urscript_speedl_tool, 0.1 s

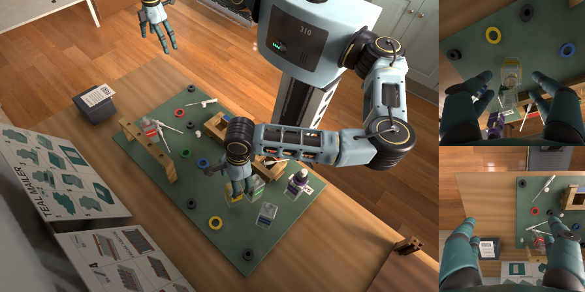R -211 584 854, 0 100 0, 70 0 -71, 112, tips 19 -66 131, 19 66 131, -19 66 131, -19 -66 131. L 49 712 363, 0 100 0, -38 0 93, 61, tips 19 39 131, 19 -39 131, -19 -39 131, -19 39 131. Base. Camera 1659, 0 83 56, 100 -1 0

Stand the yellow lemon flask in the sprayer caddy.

speedl(in_tool([0.000, 0.000, 0.000, 0.00, 0.00, 0.00]), a=5) # right
rq_move(0) # right
set_thumb([0.000, 0.000, 0.000]) # right
set_index([0.000, 0.000, 0.000]) # right
set_middle([0.000, 0.000, 0.000]) # right
set_ring([0.000, 0.000, 0.000]) # right
speedl(in_tool([0.000, -0.009, 0.111, 0.00, 0.00, 0.00]), a=5) # left
rq_move(114) # left
set_thumb([0.000, 0.000, 0.000]) # left
set_index([0.000, 0.000, 0.000]) # left
set_middle([0.000, 0.000, 0.000]) # left
set_ring([0.000, 0.000, 0.000]) # left
set_base([0.000, 0.000, 0.00])
